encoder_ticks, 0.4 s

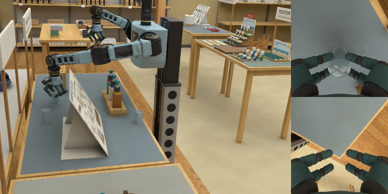R joints 117 105 -92 130 -80 113 -98, 296 -407 251, 0 0 -100, 58 -82 0, 25, tips 19 -21 109, 19 21 109, -19 21 109, -19 -21 109. L joints 81 7 -99 49 -90 77 -1, 578 59 34, 0 1 -100, 71 -70 0, 21, tips 19 19 108, 19 -19 108, -19 -19 108, -19 19 108. Torso joints 682. Base. Camera 543 1877 728, -25 -90 -35, -97 24 5
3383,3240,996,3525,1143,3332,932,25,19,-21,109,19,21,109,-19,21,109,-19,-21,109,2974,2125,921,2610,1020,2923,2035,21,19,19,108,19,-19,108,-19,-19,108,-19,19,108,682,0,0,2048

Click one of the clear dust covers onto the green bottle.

3383,3240,996,3525,1143,3332,932,26,19,-21,109,19,21,108,-19,21,109,-19,-21,109,2974,2126,921,2610,1020,2923,2035,6,19,15,106,19,-12,105,-19,-14,105,-19,13,105,682,0,0,2048
